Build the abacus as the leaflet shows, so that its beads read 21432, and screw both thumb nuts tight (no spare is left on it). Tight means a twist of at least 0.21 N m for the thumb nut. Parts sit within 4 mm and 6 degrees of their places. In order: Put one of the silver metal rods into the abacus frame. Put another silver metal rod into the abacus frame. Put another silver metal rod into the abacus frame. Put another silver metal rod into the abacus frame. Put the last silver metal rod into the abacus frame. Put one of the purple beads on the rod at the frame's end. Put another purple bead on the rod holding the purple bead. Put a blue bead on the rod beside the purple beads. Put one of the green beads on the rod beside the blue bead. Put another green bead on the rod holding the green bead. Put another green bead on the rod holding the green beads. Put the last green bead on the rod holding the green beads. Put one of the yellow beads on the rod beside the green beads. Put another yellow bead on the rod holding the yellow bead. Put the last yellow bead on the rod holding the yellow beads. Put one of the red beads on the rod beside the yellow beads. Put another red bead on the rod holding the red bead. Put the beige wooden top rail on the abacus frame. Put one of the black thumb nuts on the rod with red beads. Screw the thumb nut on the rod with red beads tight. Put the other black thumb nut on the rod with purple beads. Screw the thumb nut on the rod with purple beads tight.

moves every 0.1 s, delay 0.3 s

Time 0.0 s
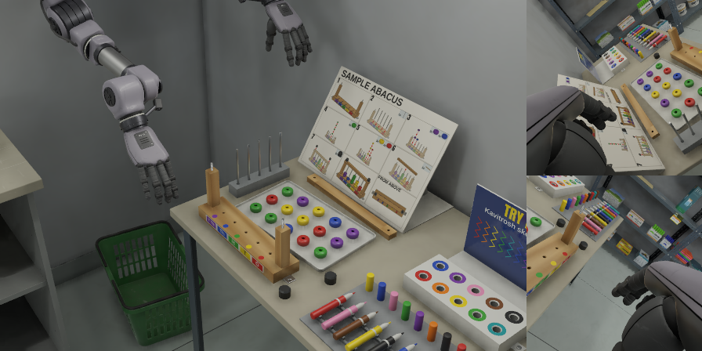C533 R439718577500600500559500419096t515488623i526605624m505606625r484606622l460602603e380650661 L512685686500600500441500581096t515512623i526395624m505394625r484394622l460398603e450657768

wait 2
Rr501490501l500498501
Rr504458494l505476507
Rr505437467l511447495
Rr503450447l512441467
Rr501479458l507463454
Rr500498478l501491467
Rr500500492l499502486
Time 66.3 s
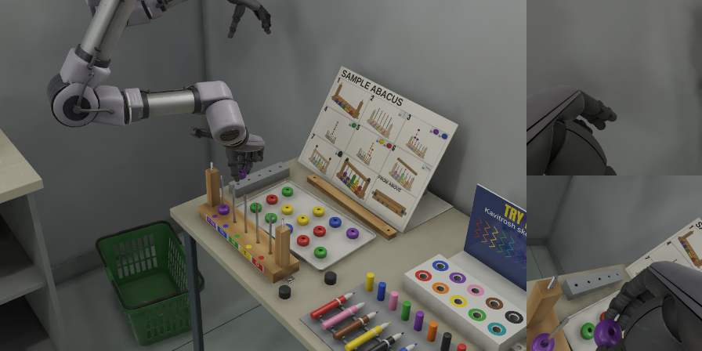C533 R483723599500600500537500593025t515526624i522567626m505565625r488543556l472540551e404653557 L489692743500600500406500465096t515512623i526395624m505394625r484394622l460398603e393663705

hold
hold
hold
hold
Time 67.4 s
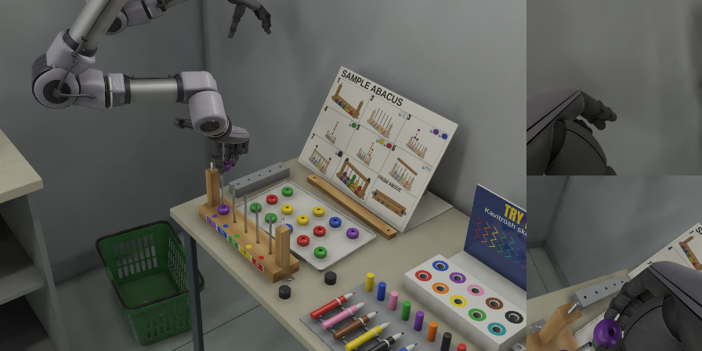C533 R477721602500600500541500591025t516526624i522567626m505565625r488543556l472540551e394648567 L489692743500600500406500465096t515512623i526395624m505394625r484394622l460398603e393663705

R492507496
R497508498
R500510499
R500512500
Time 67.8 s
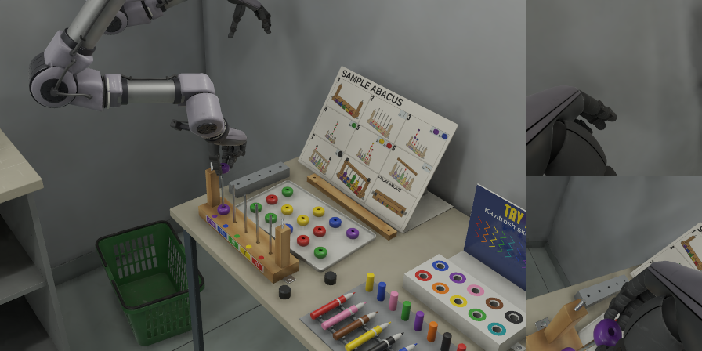C533 R474722601500600499541501591025t516526624i522567626m505565625r488543556l472540551e393647567 L489692743500600500406500465096t515512623i526395624m505394625r484394622l460398603e393663705

R500516500
R500518501
R500512500
R500504500
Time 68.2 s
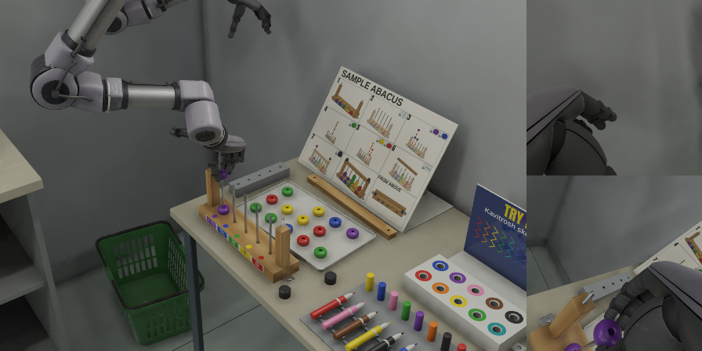C533 R474726600500600500541500591025t516526624i522567626m505565625r488543556l472540551e394647565 L489692743500600500406500465096t515512623i526395624m505394625r484394622l460398603e393663705

hold
hold
R500511500t500505499i500497499m500498499
R500521500t500499500i500499500m500499500
R500527500i500501500m500501500
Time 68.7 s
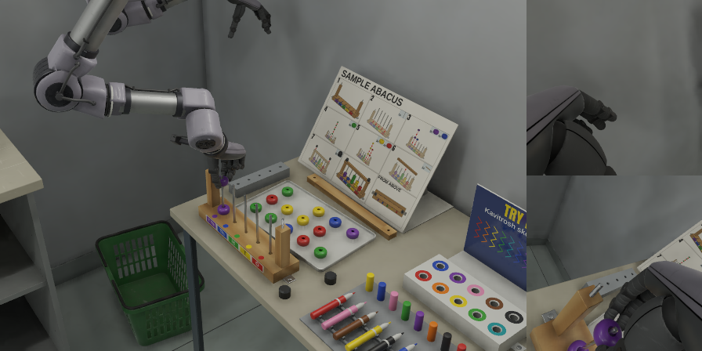C533 R474731600500600500541500591025t516526624i522567626m505565625r488543556l472540551e395648565 L489692743500600500406500465096t515512623i526395624m505394625r484394622l460398603e393663705

R500524500
R500518500t500499500i500501500m500502500
Ri500502500m500502500
R500491500t500495500i500505500m500505500
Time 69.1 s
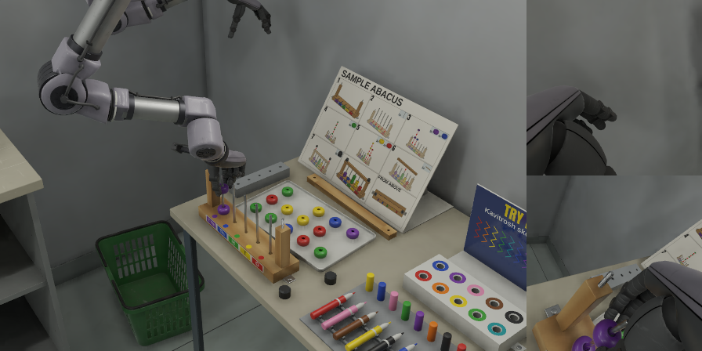C533 R474738600500600500541500591027t516524624i522568626m505565625r488543556l472540551e398650565 L489692743500600500406500465096t515512623i526395624m505394625r484394622l460398603e393663705

R500474500t500493500i501507500m500509500r500498504l500499504
R504458499t500495500r500499505
R511451496500499500500r500499505l500499504
R528462491500495500500m500501500r500499505l500499504
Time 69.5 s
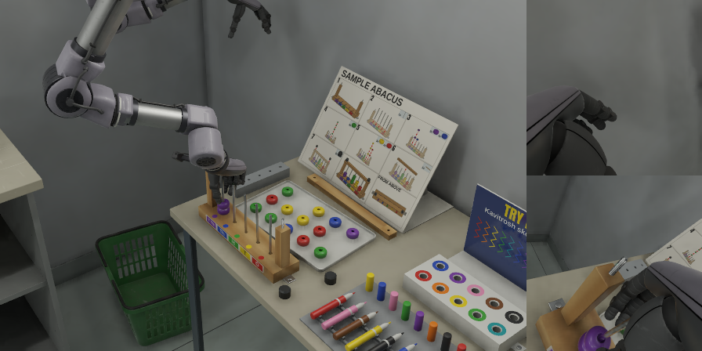C533 R474741600500600500541500591032t516523624i523571626m505568625r488543556l472540551e399651565 L489692743500600500406500465096t515512623i526395624m505394625r484394622l460398603e393663705

R544481487500491500500r500499505l500499504
R552503485500489500500l500499503
R549520485501489500500l500499502
R541535487501489500500
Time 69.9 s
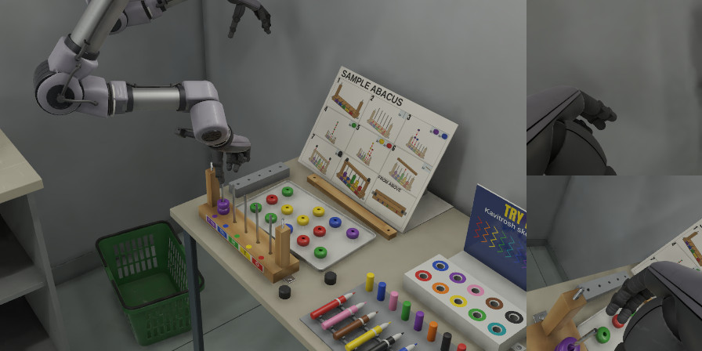C533 R479724599500600500538500592043t515518624i523576626m505576625r489541562l473539556e398650560 L489692743500600500406500465096t515512623i526395624m505394625r484394622l460398603e393663705

R535543489500489500500
R532547491500490500500
R530546491500491499500
R524537493500492499500
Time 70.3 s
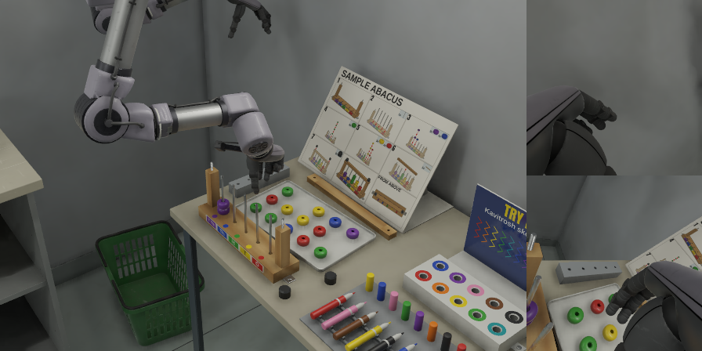C533 R499731593500600500523500597043t515518624i523576626m505576625r489540566l473538559e423658547 L489692743500600500406500465096t515512623i526395624m505394625r484394622l460398603e393663705

R517528495500494500500 L500500500
R509515497500497500500
hold
hold
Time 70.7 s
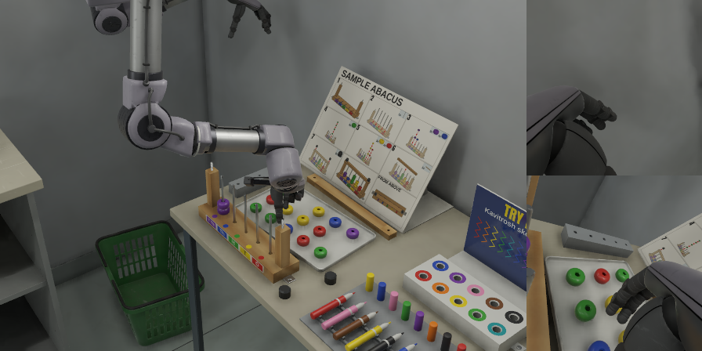C533 R511749589500600501510499600043t515518624i523576626m505576625r489540566l473538559e442664551 L489692743500600500406500465096t515512623i526395624m505394625r484394622l460398603e393663705

hold
R501508501t500502500i500496500m500498500
R501516500t500505500i499493500m500495500
R501517500t500508500m500495500
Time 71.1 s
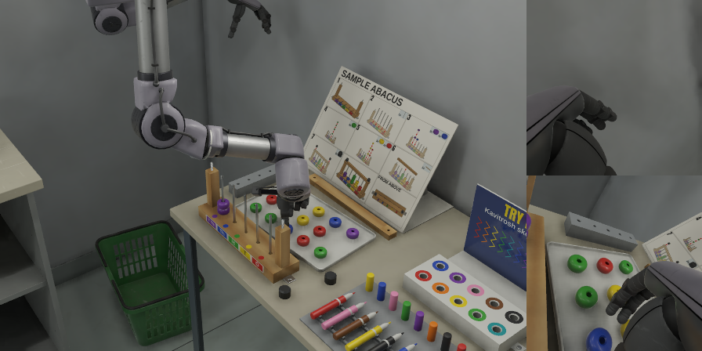C533 R513753588500600501507499600043t515518624i523576626m505576625r489540566l473538559e446664553 L489692743500600500406500465096t515512623i526395624m505394625r484394622l460398603e393663705

R500511500t500504500i499493499m500495500
R499506500t500504500m500495500
Rt500504500m500495500
Rt500503500i500499500m500499500
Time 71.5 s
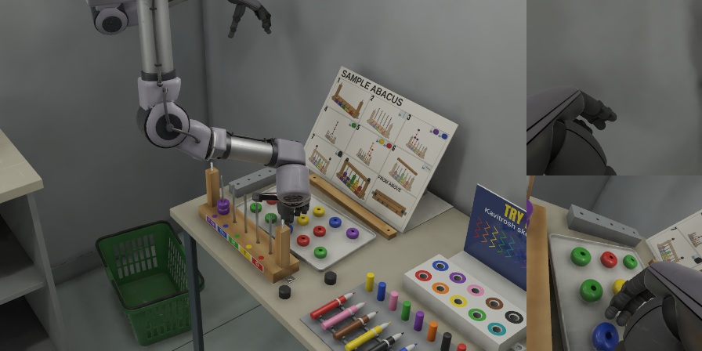C533 R514758588500600501507499600032t515523624i522569626m505571625r489540566l473538559e450665555 L489692743500600500406500465096t515512623i526395624m505394625r484394622l460398603e393663705

Rt500506498i500497499m500499498r500500498l500500499
R500498500t500510497i500495499m500497498r500500497l500500497
R500489501
R499477500t501509498i499494499m500495499r500500497l500500498
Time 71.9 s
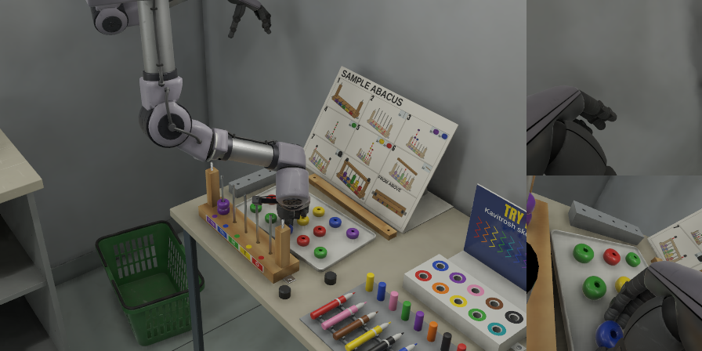C533 R514759588500600501507499600028t515524625i522567625m505568626r489540566l473538559e450665556 L489692743500600500406500465096t515512623i526395624m505394625r484394622l460398603e393663705

R494466500r500500497l500500498
R488458501t501510498i499493498l500500498
R477459503500503500500t501510498r500500497l500500498
R469463504499506500500l500501498
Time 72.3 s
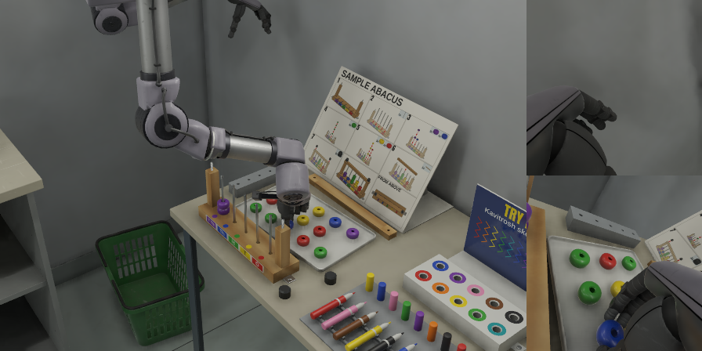C533 R514755589500600501507499600026t515526624i522567625m505568625r489540562l473538556e447665554 L489692743500600500406500465096t515512623i526395624m505394625r484394622l460398603e393663705

R462467504500507501500r500501497l500501498
R461469505500507501500
R461469504500507500500r500501498l500501498
R463471505500507500500
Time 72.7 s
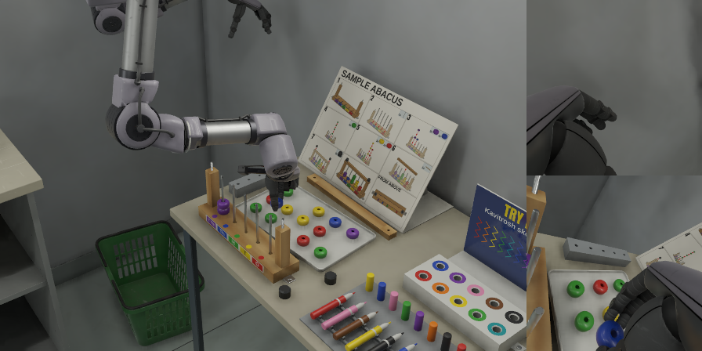C533 R505738590501600500511500599026t515526624i522566625m505567625r489541559l473538554e433660546 L489692743500600500406500465096t515512623i526395624m505394625r484394622l460398603e393663705

R471477503500505500500
R478483503500503500500r500501499l500501499
R489491501500502500500
R496497501
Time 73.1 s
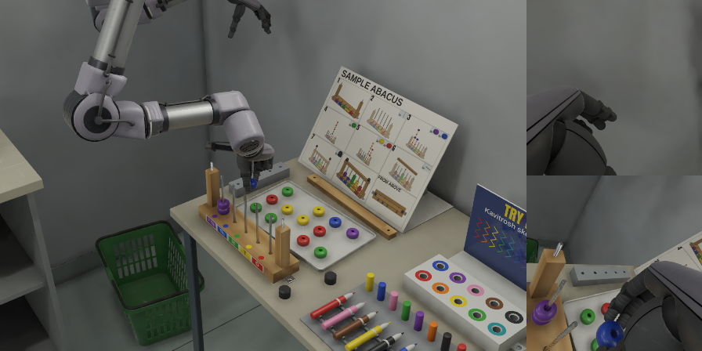C533 R490725591501600499521500598026t515526624i522566625m505567625r488542556l472539551e414653544 L489692743500600500406500465096t515512623i526395624m505394625r484394622l460398603e393663705

R500500500
hold
R499501499
R495503497
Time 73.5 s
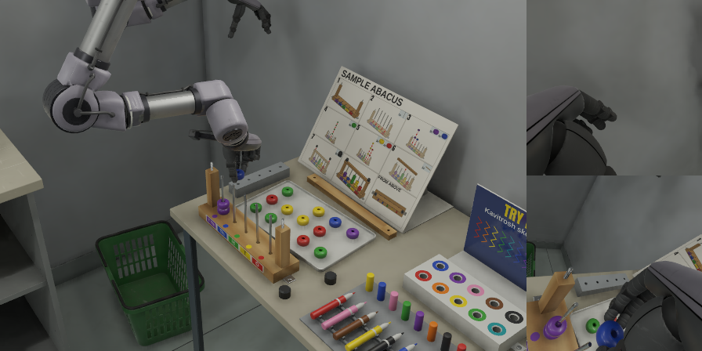C533 R484720592501600499524501597026t515526624i522566625m505567625r488543555l472540551e407649545 L489692743500600500406500465096t515512623i526395624m505394625r484394622l460398603e393663705

R491506496
R492508496
R496509498
R499510499
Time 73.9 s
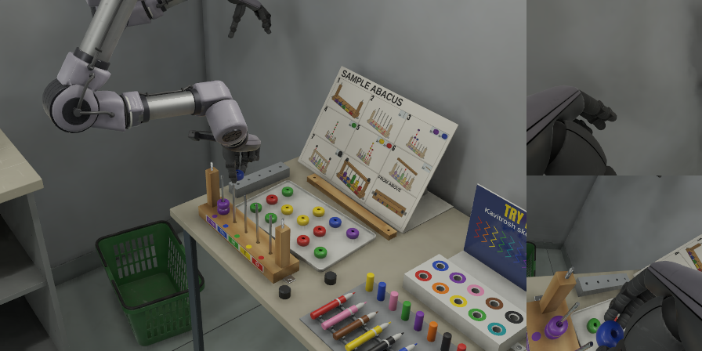C533 R483721592501600499524501597026t515526624i522566625m505567625r488543555l472540551e406649544 L489692743500600500406500465096t515512623i526395624m505394625r484394622l460398603e393663705

R500511500
R500515500
R500518501
R500513501
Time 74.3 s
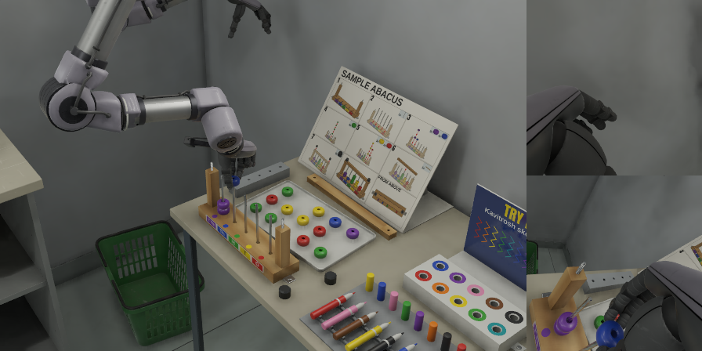C533 R481725591501600499524501597026t515526624i522566625m505567625r488543555l472540551e405648544 L489692743500600500406500465096t515512623i526395624m505394625r484394622l460398603e393663705

hold
R500500499t502511498
hold
hold
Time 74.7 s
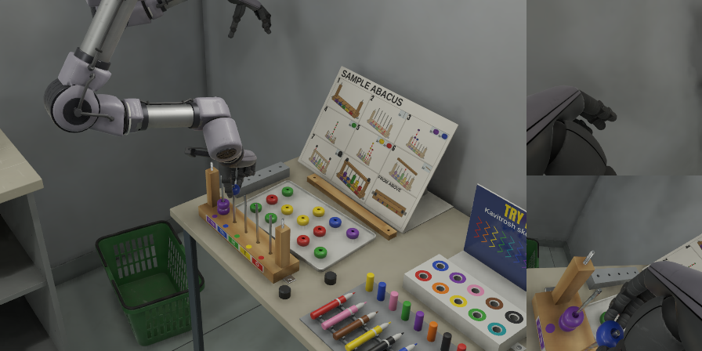C533 R481731591501600499524500597026t515526624i522566625m505567625r488543555l472540551e407650546 L489692743500600500406500465096t515512623i526395624m505394625r484394622l460398603e393663705

hold
R500511500t501505499i500497500m500498500
R500522500t499500500i500500501m500499500
R500527501t500499500i500501500m500501500
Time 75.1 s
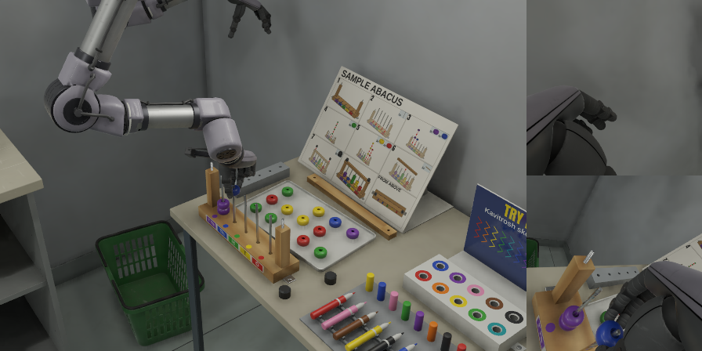C533 R481731591501600499524500597026t516526624i522566625m505567625r488543555l472540551e407650546 L489692743500600500406500465096t515512623i526395624m505394625r484394622l460398603e393663705

R500524500
R500517500t500499499i500501499m500501499
R500508500t500499500i500501500m500501500
R500491500t500495500i500505500m500505500r500500501
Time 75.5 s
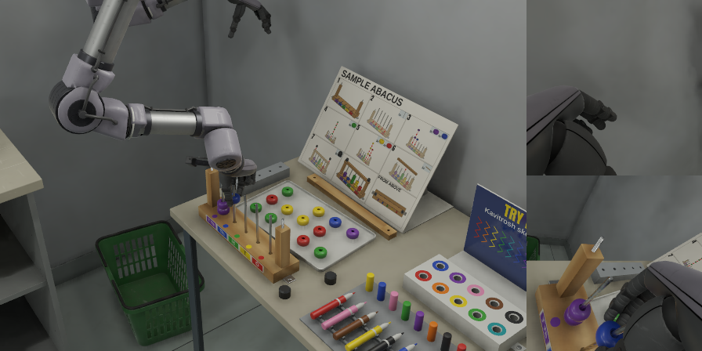C533 R481738591501600499524501597028t516524624i522567626m505568625r488543555l472540551e409652549 L489692743500600500406500465096t515512623i526395624m505394625r484394622l460398603e393663705

R500474500t500494500i501507500m500507500r500498505l500499504
R501457499t499495500i501506500r500497506l501497505
R504453501500499500500t499498500m500503500r500498507l501498506
R518473507500497501500i500502500r500500505l500499505
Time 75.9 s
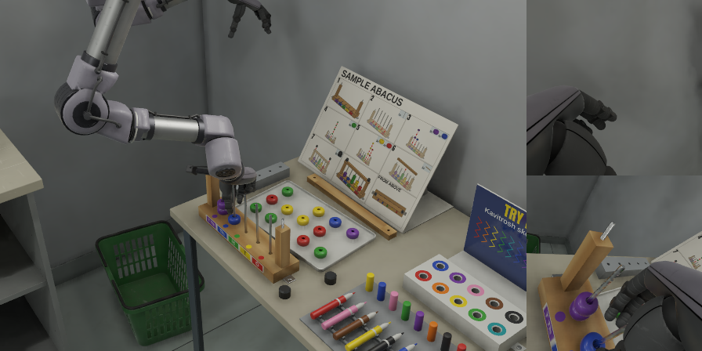C533 R481741591501600499524500597032t516523624i522569625m505570625r488543556l472540551e410653550 L489692743500600500406500465096t515512623i526395624m505394625r484394622l460398603e393663705

R533499514501494501500r500500504
R537526516501493501500l500500502
R532542513500493500500
R525548511500493500500
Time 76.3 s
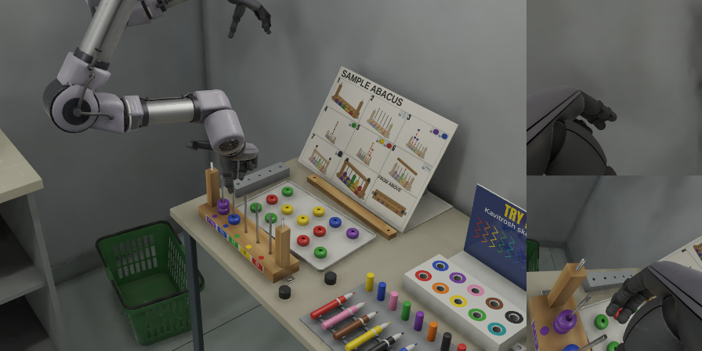C533 R483726591500600499522501597042t515518624i523575625m505576625r489540563l473538557e408651546 L489692742500600500406500465096t515512623i526395624m505394625r484394622l460398603e393663705

R524547511500494500500
R522539509500495500500
R516528506500496500500
R508515503
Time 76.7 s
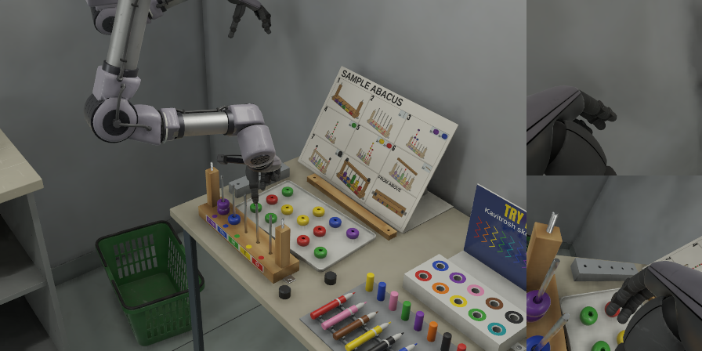C533 R498743598500600500511500599043t515518624i523576625m505576625r489540566l473538559e429663558 L489692743500600500406500465096t515512623i526395624m505394625r484394622l460398603e393663705

R502505501
hold
hold
hold
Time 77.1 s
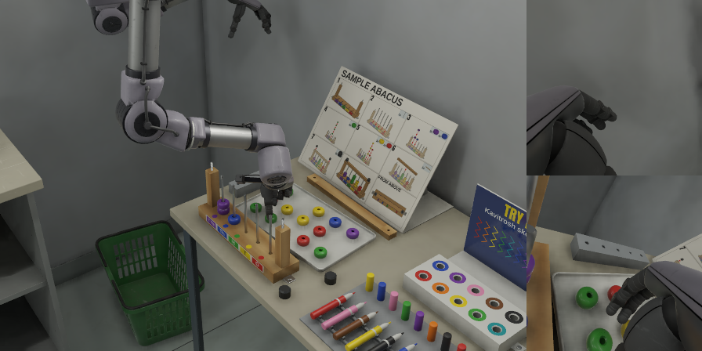C533 R504753600499600500507500600043t515518624i523576625m505576625r489540566l473538559e437666562 L489692743500600500406500465096t515512623i526395624m505394625r484394622l460398603e394663705

hold
R500509500t500503500i500497500m500497500
R501516499t500507500i499493500m500494500
R501516500i499491500m500491500
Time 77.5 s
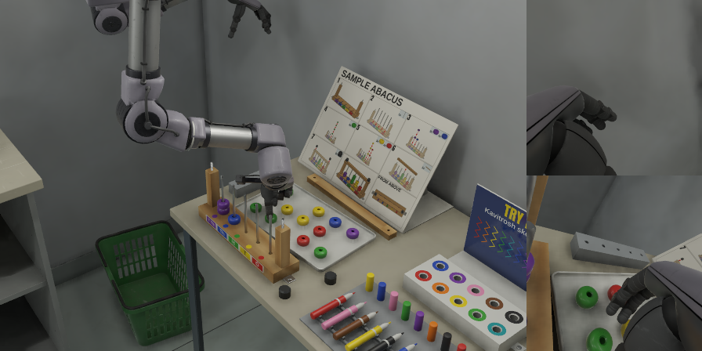C533 R504753600499600500507500600043t515518624i523576625m505576625r489540566l473538559e437666562 L489692743500600500406500465096t515512623i526395624m505394625r484394622l460398603e393663705

R501510500i500495500m500496500
Rt500503500i500496500m500496500
R500502500t500501500i500499500m500499500
Rt501505499i500497499m500498499r500500499l500500499
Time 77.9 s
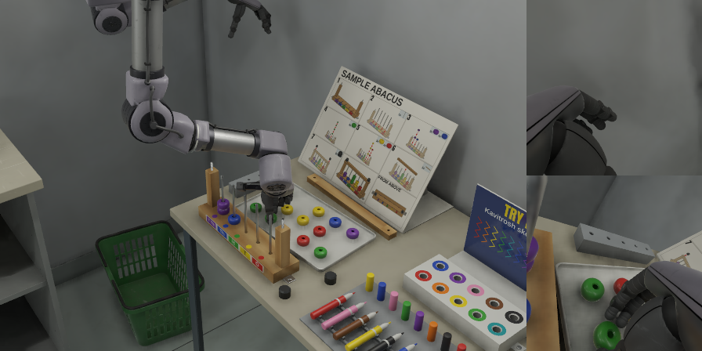C533 R504758600499600500507500600029t515524624i522568625m505568625r489540566l473538559e439666563 L489692743500600500406500465096t515512623i526395624m505394625r484394622l460398603e393663705

Rt501510498i500496499m500496499r500500497l500500497
R500498500t501510498i500495499m500496499
R500487500t501511498i500494499m500495499r500500497l500500498
R499473499r500500497l500500498
